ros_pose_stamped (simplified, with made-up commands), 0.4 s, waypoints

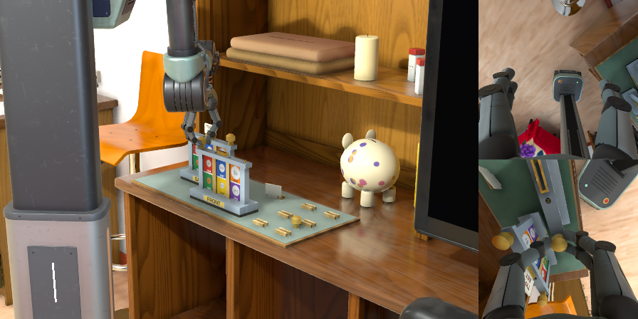R 404 -248 171, 0 0 -100, -55 84 0, 15, tips 0 -17 144, 12 15 145, -12 15 145. L 599 164 285, 0 0 -100, 0 -100 0, 126, tips 0 75 145, 12 -74 147, -12 -74 147. Base. Camera -1648 -490 741, 95 7 -29, 7 -100 0
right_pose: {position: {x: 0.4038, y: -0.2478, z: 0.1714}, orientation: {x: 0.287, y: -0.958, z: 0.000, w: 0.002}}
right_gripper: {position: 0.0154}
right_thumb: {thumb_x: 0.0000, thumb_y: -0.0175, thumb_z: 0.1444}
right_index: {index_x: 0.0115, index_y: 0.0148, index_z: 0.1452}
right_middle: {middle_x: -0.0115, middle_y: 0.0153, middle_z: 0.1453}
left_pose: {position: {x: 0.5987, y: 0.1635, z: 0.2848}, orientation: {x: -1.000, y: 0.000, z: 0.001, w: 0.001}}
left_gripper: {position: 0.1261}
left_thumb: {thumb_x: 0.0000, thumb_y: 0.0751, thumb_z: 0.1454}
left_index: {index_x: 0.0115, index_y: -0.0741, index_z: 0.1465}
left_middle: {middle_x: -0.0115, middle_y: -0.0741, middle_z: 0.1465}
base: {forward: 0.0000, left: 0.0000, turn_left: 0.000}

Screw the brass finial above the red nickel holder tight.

right_pose: {position: {x: 0.4026, y: -0.2474, z: 0.1702}, orientation: {x: -0.174, y: -0.985, z: -0.001, w: 0.002}}
right_gripper: {position: 0.0002}
right_thumb: {thumb_x: 0.0000, thumb_y: 0.0026, thumb_z: 0.1354}
right_index: {index_x: 0.0115, index_y: 0.0008, index_z: 0.1402}
right_middle: {middle_x: -0.0115, middle_y: 0.0011, middle_z: 0.1403}
left_pose: {position: {x: 0.5987, y: 0.1640, z: 0.2847}, orientation: {x: -1.000, y: 0.000, z: 0.001, w: 0.000}}
base: {forward: 0.0000, left: 0.0001, turn_left: 0.000}
